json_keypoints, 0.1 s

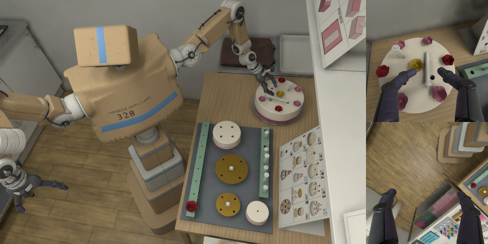R 307 -432 486, 0 0 -100, 0 100 0, 126, tips 0 -74 146, 0 74 147. L 152 703 167, 53 40 -75, 60 -80 1, 44, tips 0 30 146, 0 -30 147. Base. Camera 863 -104 1322, -55 20 -81, 48 87 -11
{"right": {"points": [306.9, -431.7, 606.4, 306.6, -504.8, 486.4, 306.7, -358.7, 486.3], "thumb": [0.0, -74.4, 146.1], "index": [0.0, 73.6, 146.7]}, "left": {"points": [87.7, 655.3, 256.9, 171.0, 677.4, 167.5, 132.5, 728.1, 166.9], "thumb": [0.0, 30.5, 145.9], "index": [0.0, -29.8, 146.7]}, "base": [0.0, 0.0, 0.000]}

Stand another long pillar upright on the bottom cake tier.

{"right": {"points": [306.6, -431.8, 606.4, 306.5, -504.8, 486.4, 306.5, -358.7, 486.4]}, "left": {"points": [86.9, 654.7, 245.7, 169.9, 676.6, 156.0, 132.0, 727.8, 156.1], "thumb": [0.0, 30.5, 146.2], "index": [0.0, -29.6, 146.8]}, "base": [0.1, -0.1, 0.000]}
